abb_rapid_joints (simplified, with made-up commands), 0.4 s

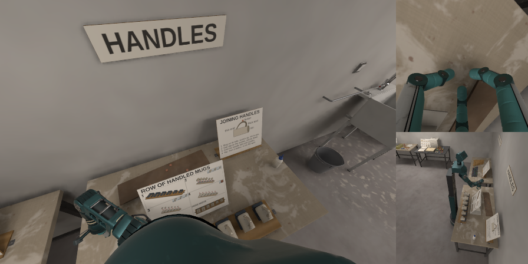R joints -42 27 64 23 -108 47, 393 322 76, 21 7 -98, 98 -5 21, 31, tips 0 -24 152, 21 12 153, -20 12 152. Torso joints 819. Base. Head -22 48. Camera 103 -29 893, 62 -25 -74, -37 -93 0
MoveAbsJ [-42.2,27.4,63.5,23.3,-107.7,47.1], v10, fine, tool0;
g_MoveTo 30.7;
Set_thumb [0.0,-23.8,152.0];
Set_index [20.6,11.9,152.8];
Set_middle [-20.2,11.7,152.3];
Set_torso [819.3];
Set_base [0.0,0.0,0.0];
Set_head [-21.9,48.1];

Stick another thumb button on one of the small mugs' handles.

MoveAbsJ [-31.3,34.5,50.0,7.1,-110.8,10.8], v300, fine, tool0;
g_MoveTo 30.3;
Set_thumb [0.0,-23.2,152.0];
Set_index [20.7,11.9,152.8];
Set_middle [-20.1,12.1,152.3];
Set_base [0.1,0.0,0.0];
